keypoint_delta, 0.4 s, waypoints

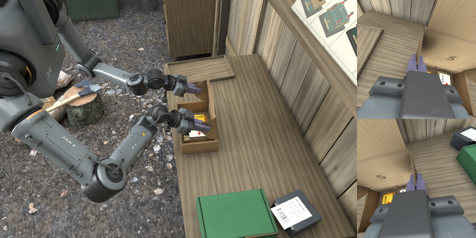R 73 825 651, 88 47 4, 5 1 -100, 6. L 50 825 870, 87 47 14, 17 -2 -99, 6. Base. Camera 989, -3 76 65, 100 5 0

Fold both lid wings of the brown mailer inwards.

R459570500528416493527417505 L460569494525417511526418500 B500500500
